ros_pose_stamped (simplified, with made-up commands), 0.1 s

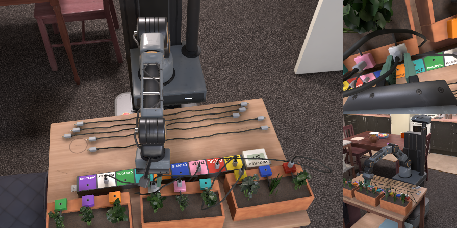R 653 -57 873, 26 -3 -96, -13 -99 0, 20. Base. Camera 1196 -68 1886, -61 7 -79, 11 99 0
pose: {position: {x: 0.6526, y: -0.0574, z: 0.8728}, orientation: {x: 0.989, y: -0.063, z: 0.132, w: 0.009}}
gripper: {position: 0.0201}
base: {forward: 0.0000, left: 0.0000, turn_left: 0.000}

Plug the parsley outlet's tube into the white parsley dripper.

pose: {position: {x: 0.6526, y: -0.0575, z: 0.8728}, orientation: {x: 0.989, y: -0.063, z: 0.131, w: 0.009}}
gripper: {position: 0.0246}
